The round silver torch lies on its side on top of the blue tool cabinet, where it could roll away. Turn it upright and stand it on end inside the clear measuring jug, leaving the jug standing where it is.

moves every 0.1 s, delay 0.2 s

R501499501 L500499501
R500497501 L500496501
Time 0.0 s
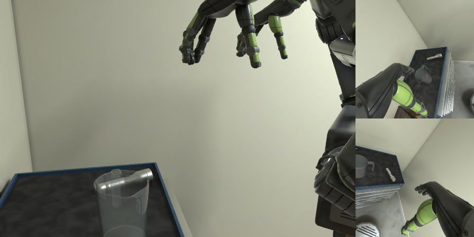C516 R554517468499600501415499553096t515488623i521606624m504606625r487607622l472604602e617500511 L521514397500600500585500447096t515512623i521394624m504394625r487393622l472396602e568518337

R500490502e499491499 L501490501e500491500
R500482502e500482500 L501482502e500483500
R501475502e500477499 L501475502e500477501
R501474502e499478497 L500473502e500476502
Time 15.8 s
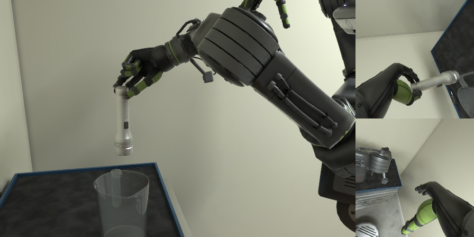C516 R553498469500600501415499553096t515488623i521606624m504606625r487607622l472604602e617481511 L469538431438560450563501422021t516472624i524436625m506435625r490457556l478458551e523509364

L504497462
L504499468
L504499476
L504499484
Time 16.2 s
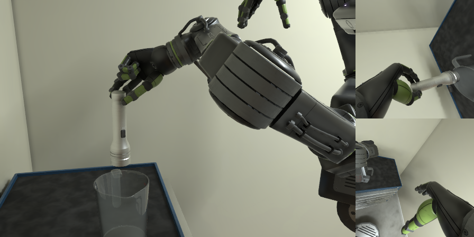C516 R553498468500600501415499553096t515488623i521606624m504606625r487607622l472604602e617481511 L470538417438560450563501422021t516472624i524436625m506435626r490457556l478458551e525519349

L503498491
L502498497
hold
hold
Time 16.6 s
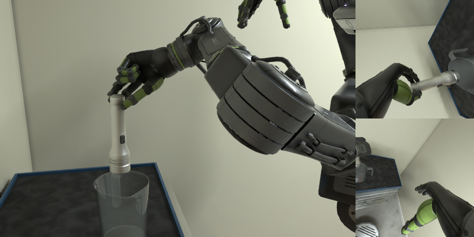C516 R553498469500600501415499553096t515488623i521606624m504606625r487607622l472604602e617481511 L471538412438560450563500422021t516472624i524436625m506435626r490457556l478458551e527523345

L503503498
L504510495500500499500
L504522494
L503532496501500499500
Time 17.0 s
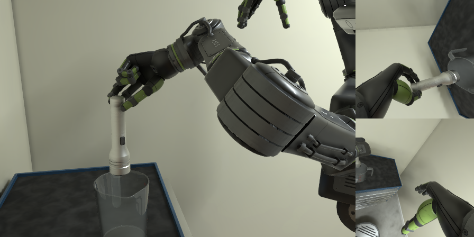C516 R553498469500600501415499553096t515488623i521606624m504606625r487607622l472604602e617481511 L471540411438560450563500422021t516472624i524436625m506435626r490457556l478458551e527525344

L502539498
L502540500
L502540500
L502538500
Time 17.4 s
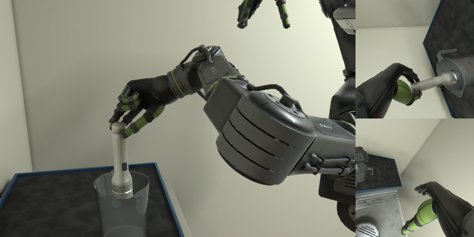C516 R553498468500600501415499553096t515488623i521606624m504606625r487607622l472604602e617481511 L471557410439561450563500423021t516472624i524436625m506435626r490457556l478458551e526533341

L503535501t501471489i497514495m500516493
L503530501
L502524500
L502518500e498512500
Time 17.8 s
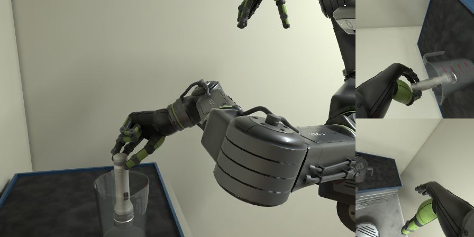C516 R553498469500600501415499553096t515488623i521606624m504606625r487607622l472604602e617481511 L472572410439561450563500423022t515472624i523437625m506435625r490457556l478458551e525538341

L502511501
L502506501
hold
hold
